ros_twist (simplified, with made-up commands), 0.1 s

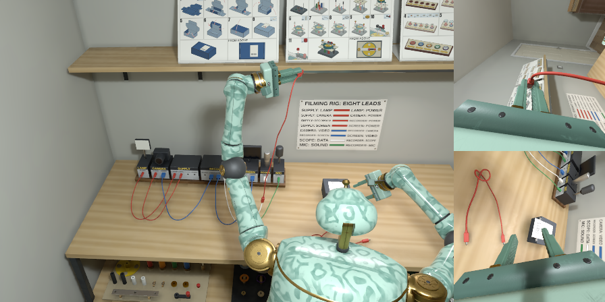R 623 -37 189, 24 64 -73, 54 54 65, 50. L 502 230 739, 52 -85 12, 17 -3 -98, 11. Base. Camera -699 16 1262, 77 31 -57, 34 -94 -4

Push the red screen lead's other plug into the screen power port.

right_twist: {linear: {x: 0.000, y: 0.000, z: 0.000}, angular: {x: 0.03, y: 0.01, z: -0.03}}
right_gripper: {position: 0.049}
left_twist: {linear: {x: -0.031, y: 0.011, z: 0.016}, angular: {x: -0.03, y: 0.01, z: 0.01}}
left_gripper: {position: 0.000}
cmd_vel: {linear: {x: 0.000, y: 0.000}, angular: {z: 0.00}}
